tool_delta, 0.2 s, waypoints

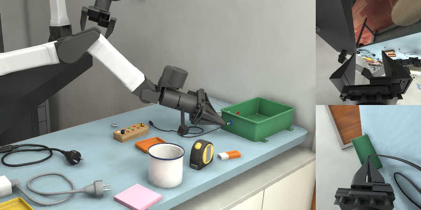R 203 473 1168, 95 30 7, -30 88 36, 1. L -235 298 1527, -19 77 -60, 96 28 6, 75. Camera 514, 1 34 94, 100 -2 0

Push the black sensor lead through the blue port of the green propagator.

R499500502501500500499 L500500500
